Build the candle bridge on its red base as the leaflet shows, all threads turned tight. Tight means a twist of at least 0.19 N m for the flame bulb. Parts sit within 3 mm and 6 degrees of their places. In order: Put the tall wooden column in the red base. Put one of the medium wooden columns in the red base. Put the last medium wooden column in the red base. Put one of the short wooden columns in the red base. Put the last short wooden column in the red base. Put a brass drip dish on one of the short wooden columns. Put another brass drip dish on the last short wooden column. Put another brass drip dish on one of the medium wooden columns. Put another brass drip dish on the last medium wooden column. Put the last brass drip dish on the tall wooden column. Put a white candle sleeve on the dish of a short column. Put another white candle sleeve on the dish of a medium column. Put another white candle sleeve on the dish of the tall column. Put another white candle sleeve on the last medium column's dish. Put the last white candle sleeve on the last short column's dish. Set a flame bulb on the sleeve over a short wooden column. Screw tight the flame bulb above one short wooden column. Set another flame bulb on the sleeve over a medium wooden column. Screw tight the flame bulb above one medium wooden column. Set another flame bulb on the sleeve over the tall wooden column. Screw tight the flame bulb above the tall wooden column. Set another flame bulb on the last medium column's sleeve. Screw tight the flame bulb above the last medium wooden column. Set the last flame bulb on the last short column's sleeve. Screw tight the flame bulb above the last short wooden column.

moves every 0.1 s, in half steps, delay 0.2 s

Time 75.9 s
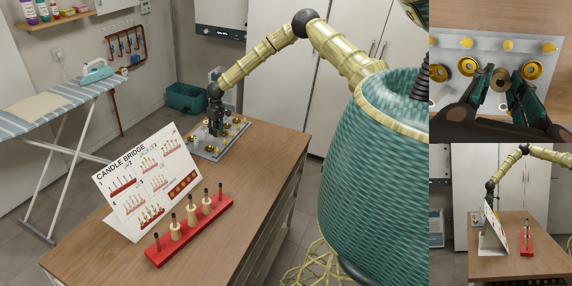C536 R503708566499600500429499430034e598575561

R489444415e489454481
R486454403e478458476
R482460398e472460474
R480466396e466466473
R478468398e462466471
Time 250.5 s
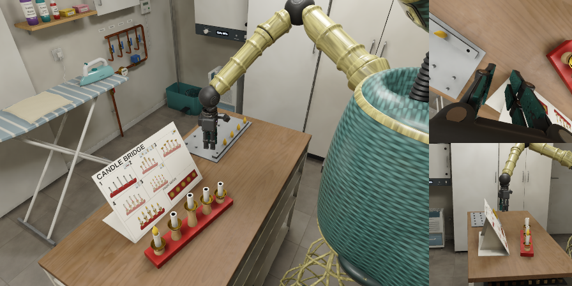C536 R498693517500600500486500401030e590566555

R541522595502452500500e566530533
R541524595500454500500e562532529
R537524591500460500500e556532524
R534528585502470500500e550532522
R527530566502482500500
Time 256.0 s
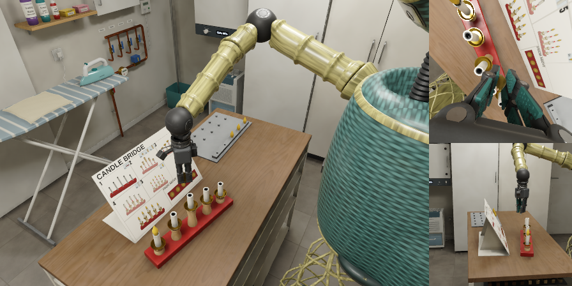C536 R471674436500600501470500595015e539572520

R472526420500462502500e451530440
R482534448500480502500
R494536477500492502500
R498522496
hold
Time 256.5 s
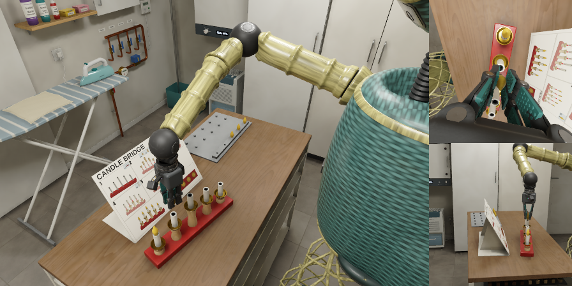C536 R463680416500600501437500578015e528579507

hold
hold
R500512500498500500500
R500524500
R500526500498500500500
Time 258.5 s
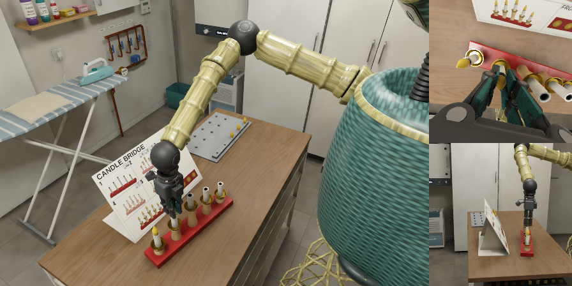C536 R463688416500600499582501557015e526571499

R500502500498608500500e500468476
R500502500498606500500
R500502500500606500500e500466470
R500502500500606500500
R500502500500606500500
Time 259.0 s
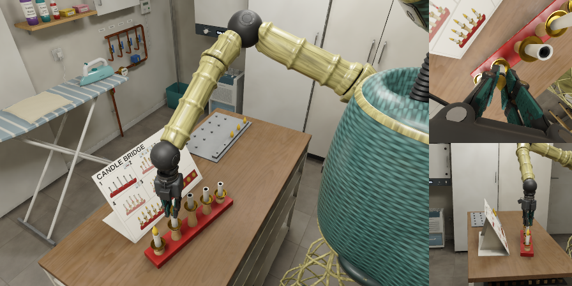C536 R463688416500600499592500462015e526562492

R500502500500606500500e502458454
R500502500500606500500
R500502500498606500500e502460450
R500502500500606500500
R500502500500608500500e505460438
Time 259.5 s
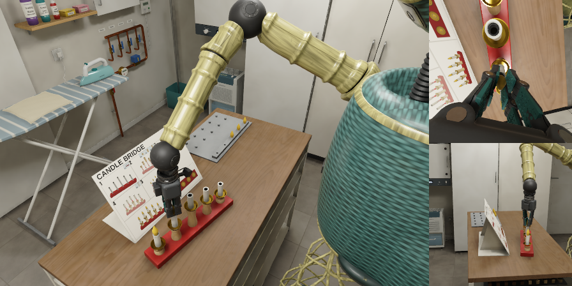C536 R463689416500600499518499402015e526551479

R500502500500608500500
R500502500500606500500
R500502500500606500500e505466432
R500500500500606500500
R500500500500602500500e505484458
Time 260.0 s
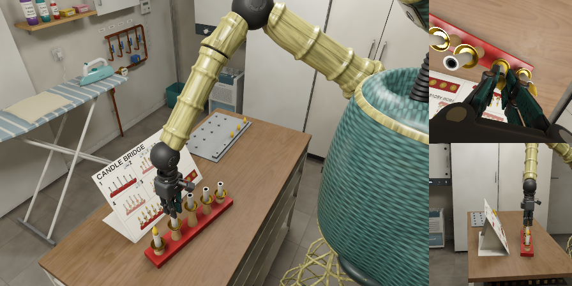C536 R463689416500600499427499431015e527541462

R500500500500596500500e501496486
R500500500500586500500e500502502
R500500500500576500500e500500502
R500500500500552500500
R500500500500522500500e500500502
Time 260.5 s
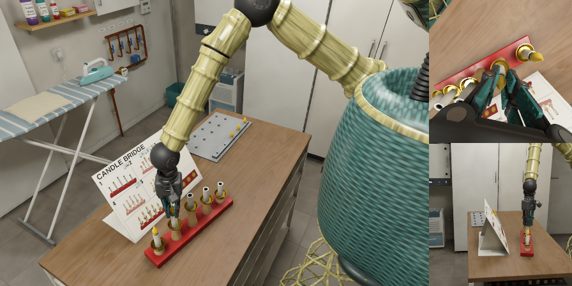C536 R463689416500600499401500513015e528538456

hold
hold
R500500500498500500513
hold
R500500500500500500500
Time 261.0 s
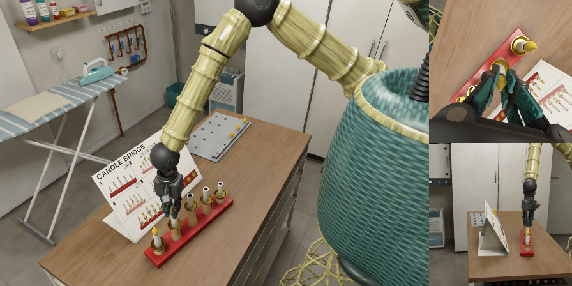C536 R463689416500600499404500529015e528539457

hold
hold
R500500500500482500500
R500500500500456500500
R500500500500428500500e494520548
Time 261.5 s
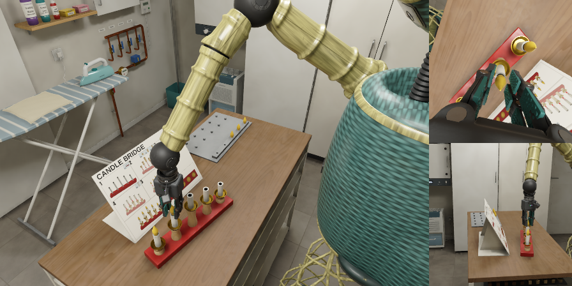C536 R463689416500600499403501525028e528539458

R502500500500408500500
R500500500500398500500e495536570
R500502498500396500500
R500500500500396502500e495542566
R500500500500396502500
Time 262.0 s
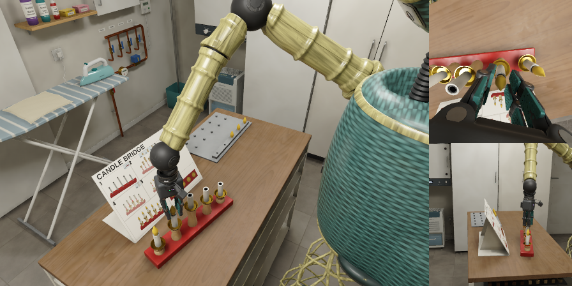C536 R463689416501600499417500445028e526547473

R500500500500394500500e496544558
R502500498500394500500e496546554
R500500498500396500500
R500502500500394500500e499544544
R500500500500394500500e499544542
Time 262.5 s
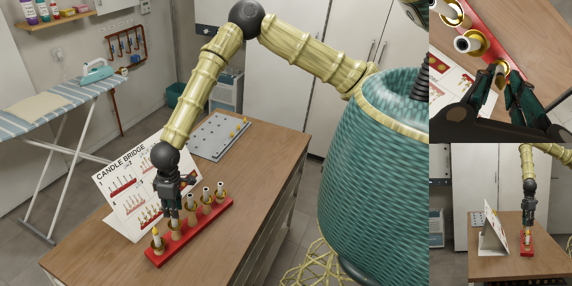C536 R463689416500600499500499400028e526558488

R502500500500396500500e499540536
R500500498500394502500e500538532
R500500498500394502500
R502500500500396500500e500536526
R500500498500396500500e500536524
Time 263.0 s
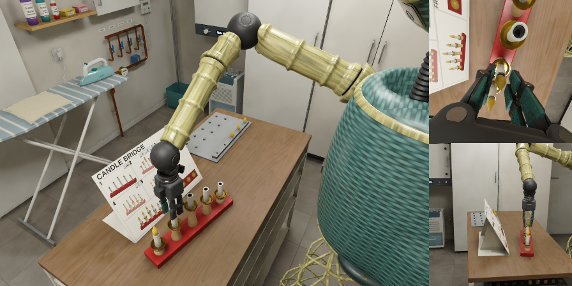C536 R463689416500600499584499445028e526568497

R500502500500394500500e500534522
R500500500500394500500e501528518
R500500498500394502500e501530518
R500498498500394502500e501528516
R502500500500396500500e501526514
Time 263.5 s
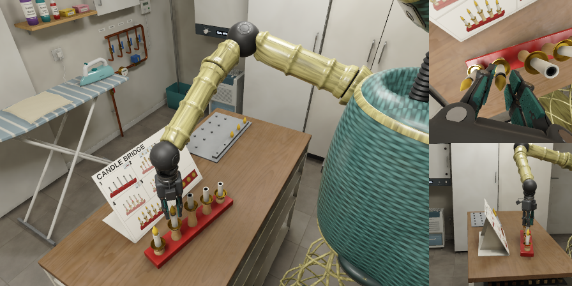C536 R463689416500600499592500540028e526577503

R500500500500396500500e501522512
R500500500500394500500e501524512
R500500500500394502500e501524512
R500500500500394502500e503522514
R502500500500394500500e501522510
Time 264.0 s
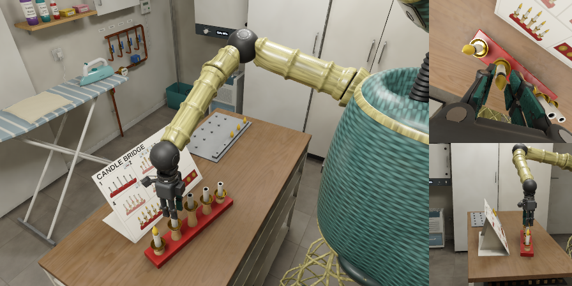C536 R463688416500600499518501598028e526584507

R500500498502404500500
R500498498500420500500e500514504
R500498498500448500500
R500500502500478500500
R500500500
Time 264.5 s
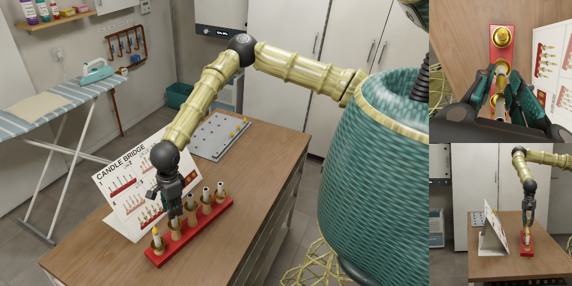C536 R463688416500600499444501583028e527588509

hold
hold
hold
R500500500500500500472
hold
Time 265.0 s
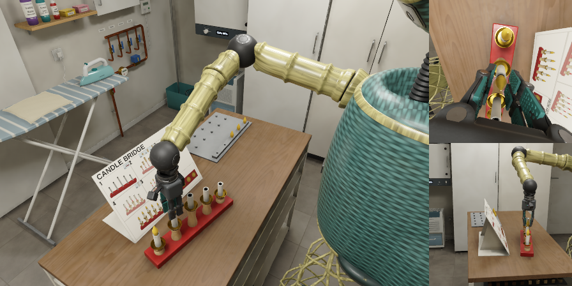C536 R463688416500600499441501581028e527588508

hold
hold
R502500498500506500500
R502500498500532500500e500498500
R502500498500560500500
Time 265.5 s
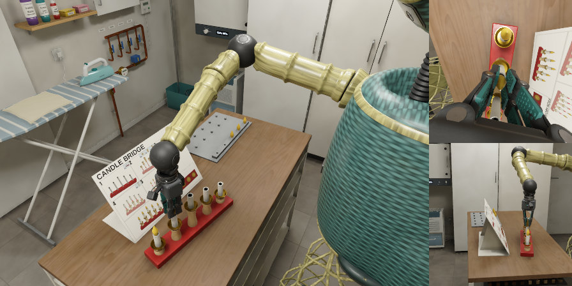C536 R463688416500600499443501582015e527588508

R502500498500584500500e500486496
R502500498500598500500
R502500498500604500500e499480490
R502500498500604500500
R502500498500604500500e499482490
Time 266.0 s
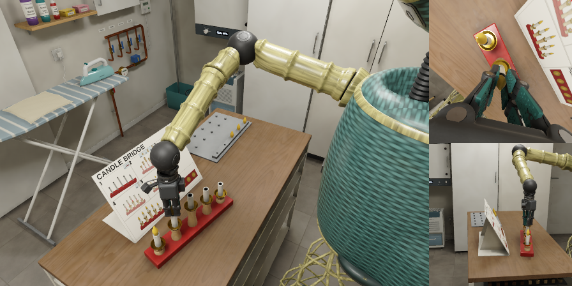C536 R463688416500600499515501599015e526584507

R502500498500606500500
R502500498500606500500e499478488
R502500498500604498500
R500500498498602498500e499476486
R500500498500604500500e499474484
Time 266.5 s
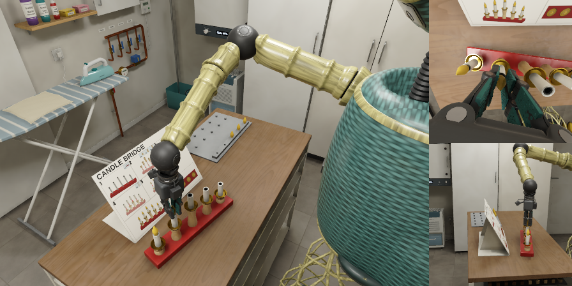C536 R463689416500600499590500543015e526578503

R500500498500606500500
R500500498500604500500e500470480
R500500498500604500500
R500500498498608500500e500466476
R500500498498608500500e500466474
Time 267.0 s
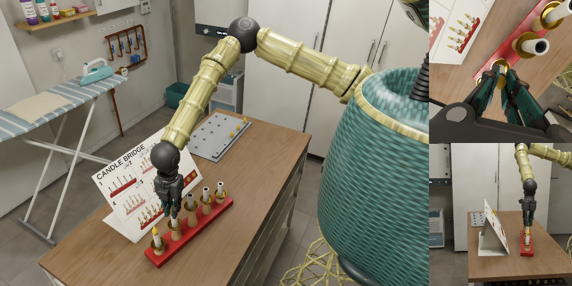C536 R463689416500600499586500450015e526569498

R500500498500608500500e500464470
R500500498500608500500
R500500500498608500500e501460462
R500500500498610500500e501462462
R500498500500610498500
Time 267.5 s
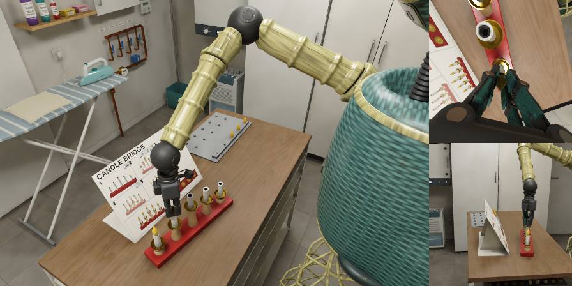C536 R463689416500600499504499400015e526559489

R500498500500608498500e502458450
R500498500500608500500
R500498500500608500500e504458442
R500498500500608500500
R500498500500610500500e507462434
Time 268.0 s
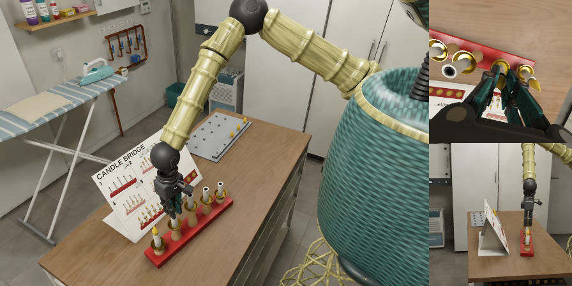C536 R463689416500600499417500444015e526548475

R500498500500610500500
R500498500500600500500e507468434
R500498500500584500500
R500498500500556500500
R500498500500526500500
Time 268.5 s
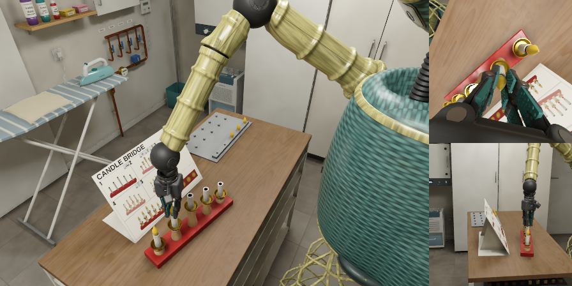C536 R463689416500600499406501535015e528539457

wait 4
R500496500
hold
hold
R502496500500500500513
hold
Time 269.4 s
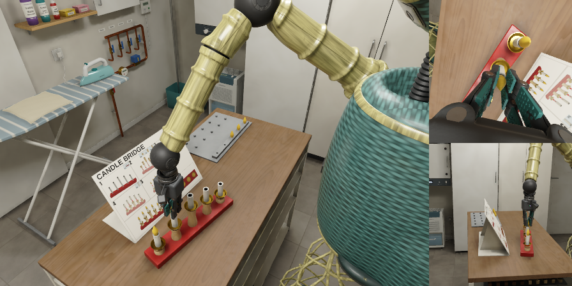C536 R463689416500600499411501545015e528538455

hold
R500500500
R500500500500484500500e499506516
R500500500500456500500
R502500500500428500500e494522552
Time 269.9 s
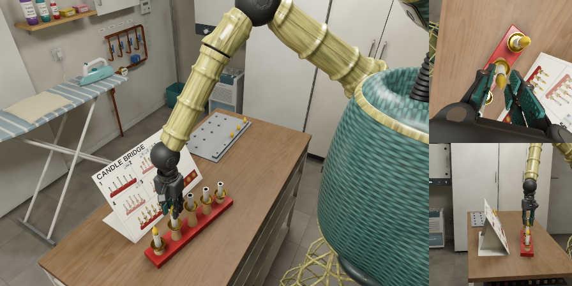C536 R463689416500600499410501544028e528538456

R500500500500408500500
R500502500500398500500e492538572
R500502500500394500500
R500500500500392500500e495542570
R500500500500392502500
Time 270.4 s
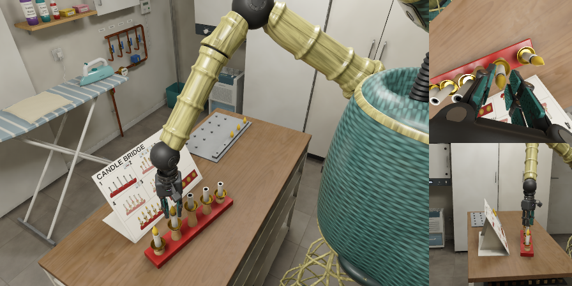C536 R463689416500600499405500469028e527546472

R500500500500392502500e495546560
R502500498500392500500
R500500498500392500500e496548552
R500502498500392500500
R500502500500392500500e499544540
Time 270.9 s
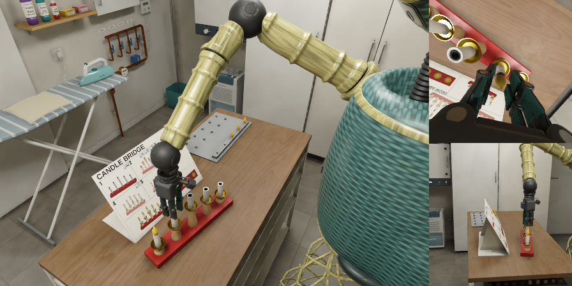C536 R463688416500600499476499403028e526558488

R500500500500392500500e499542536
R500500498500392500500e499540534
R500500500500392502500e500538530
R502502500500392500500e500536526
R500500498500392500500e500534524
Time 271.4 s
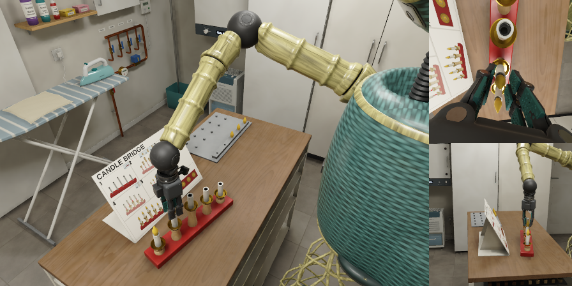C536 R463688416500600499562499422028e526567496

R500500498500394502500e500532522
R500500500500394502500e501530518
R500500500500396500500e501528516
R500500500500398500500e501528516
R500500500500398502500e501526514
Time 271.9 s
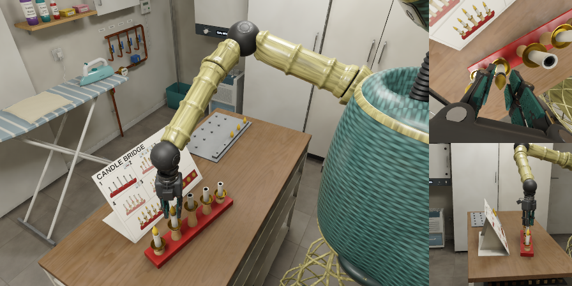C536 R463689416500600499598500520028e526577503

R500500498500396502500e501524512
R502500498500396500500e499524510
R502500500502396500500e499520508
R500500500500398502500e501520510
R500502500500398500500e501524510
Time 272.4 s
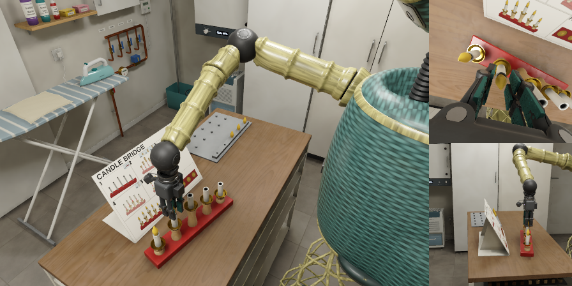C536 R463688416500600499540501592028e526583507

R500500500500400500500
R500498498500410500500e501516508
R500498498500428500500
R500500500500458500500
R500500500
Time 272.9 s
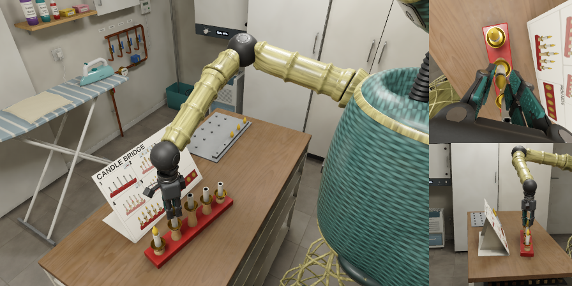C536 R463688416500600499454501589028e527588509

hold
hold
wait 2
R500502498
hold
hold
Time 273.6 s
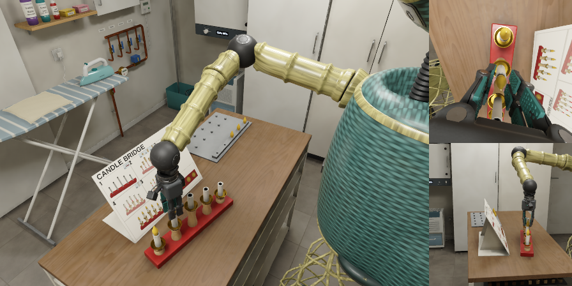C536 R463689416500600499444501583028e527588509

hold
R500500500500500500472
hold
hold
hold
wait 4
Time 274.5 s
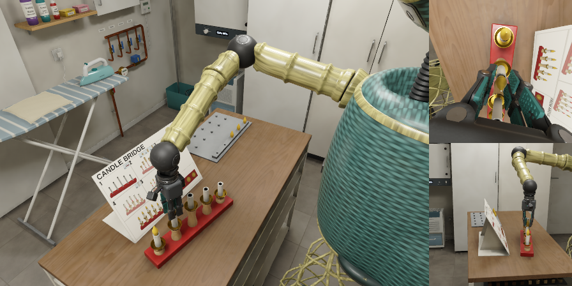C536 R463689416500600499444501583016e527588509

R502498498500514500500e500500500
R502498498500540500500
R502498498500568500500e498490494
R502498498500588500500e498490494
R502498498500600500500
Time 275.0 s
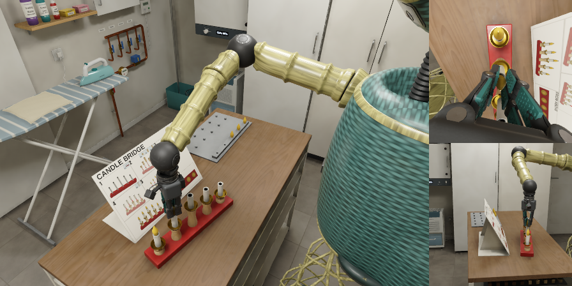C536 R463689416500600499469501595015e526587508

R502498498500602500500e499480490
R502498498500604500500
R502498498500606498500e499480490
R502498498498606498500
R502498498500606500500e499476488
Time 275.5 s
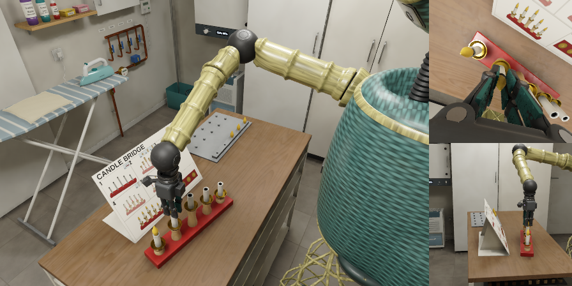C536 R463689416500600499559501581015e526582506

R502498498500608500500
R502498498500608500500e501474488
R502498498500608498500
R502498498498606498500e499472482
R502498498500606500500e500470480
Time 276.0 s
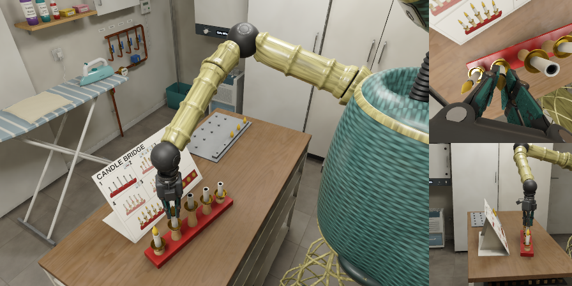C536 R463689416500600499600500495015e526575502

R502498498500606500500
R500498498500606500500e500466476
R500498498500608498500
R500498498498606500500e500464472
R502498498500598500500
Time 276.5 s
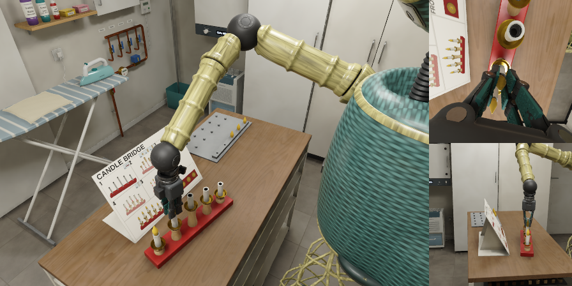C536 R463689416500600499550499413015e525566495

R500498498500590500500e502468472
R500498498500576500500
R500496500498562500500
R500496500498556500500
R500496498500554500500e502478478
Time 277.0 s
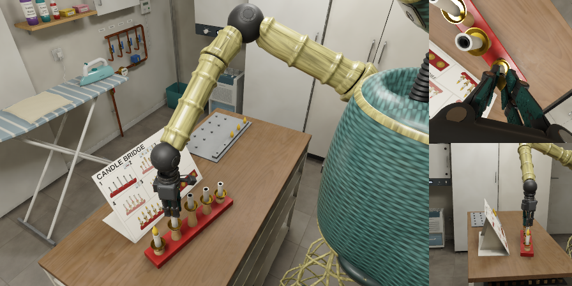C536 R463689416500600499475499403015e526558487

R500496498500554500500
R500496500498554500500
R500496500500554500500e502480478
R502496500500556500500
R500496500500556500500
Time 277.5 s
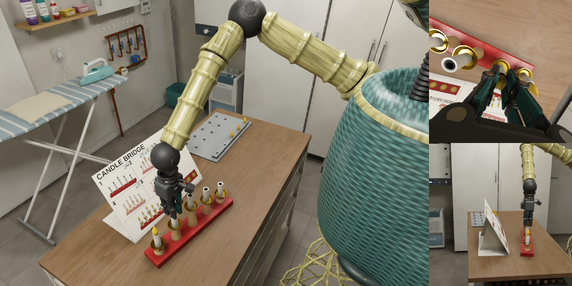C536 R463689416500600499432499427015e526553481

R500496500500558500500
R500496498500556500500e503478466
R500498500500554500500
R500498500500556500500e502480468
R500498500500558500500
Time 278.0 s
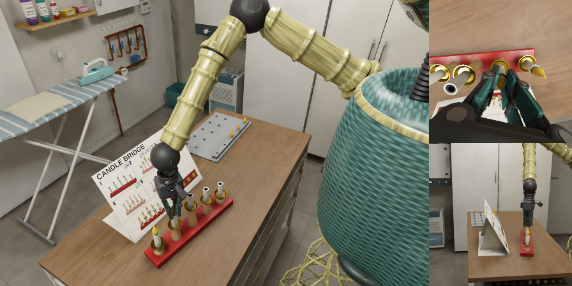C536 R463689416500600499405500468016e526547473

R500498500500556500500
R500498500500554500500e505480462
R500498500500556500500
R500498500500556500500e505482462
R500496500502554500500
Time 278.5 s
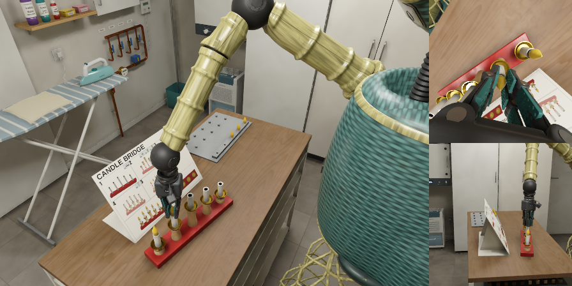C536 R463689416500600498402500519015e527542463

R500496500502546500500
R500498500500524500500
Re500500504
hold
hold
